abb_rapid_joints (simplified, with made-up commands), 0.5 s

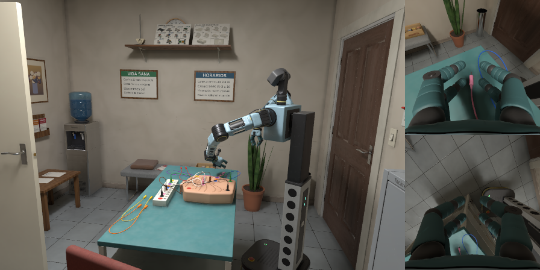R joints -37 132 9 124 -82 48 50, 373 -321 191, -2 -10 -99, -100 0 2, 24, tips 18 -20 131, 19 20 131, -19 20 131, -19 -20 131. L joints 68 41 -114 77 -12 38 152, 455 73 80, 0 -85 -52, -100 0 -1, 24, tips 19 20 131, 19 -20 131, -19 -19 131, -19 20 131. Torso joints 828. Base. Camera -616 1716 693, 60 -77 -19, -79 -62 2
T_ROB_R: MoveAbsJ [-37.4,132.4,8.6,124.4,-81.7,48.3,50.0], v10, fine, tool0;
T_ROB_R: g_MoveTo 23.6;
T_ROB_R: Set_thumb [18.3,-19.6,131.0];
T_ROB_R: Set_index [18.6,20.1,131.2];
T_ROB_R: Set_middle [-18.6,20.1,131.3];
T_ROB_R: Set_ring [-18.6,-19.6,131.2];
T_ROB_L: MoveAbsJ [67.6,41.3,-114.4,77.4,-11.5,37.7,151.6], v10, fine, tool0;
T_ROB_L: g_MoveTo 23.5;
T_ROB_L: Set_thumb [18.5,20.0,130.8];
T_ROB_L: Set_index [18.6,-19.7,131.1];
T_ROB_L: Set_middle [-18.6,-19.4,130.9];
T_ROB_L: Set_ring [-18.6,19.7,130.8];
Set_torso [827.5];
Set_base [0.0,0.0,0.0];

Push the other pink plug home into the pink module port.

T_ROB_R: MoveAbsJ [-37.5,132.4,8.6,124.4,-81.6,48.3,49.9], v10, fine, tool0;
T_ROB_R: g_MoveTo 23.2;
T_ROB_R: Set_index [18.6,19.9,130.8];
T_ROB_R: Set_middle [-18.6,20.3,131.1];
T_ROB_R: Set_ring [-18.6,-19.5,131.2];
T_ROB_L: MoveAbsJ [65.2,39.2,-113.5,74.1,-10.6,37.8,150.2], v30, fine, tool0;
T_ROB_L: g_MoveTo 23.8;
T_ROB_L: Set_thumb [18.3,20.5,130.9];
T_ROB_L: Set_index [18.6,-20.3,130.8];
T_ROB_L: Set_middle [-18.6,-20.1,130.6];
T_ROB_L: Set_ring [-18.6,20.2,130.5];
Set_base [-0.1,0.0,0.0];
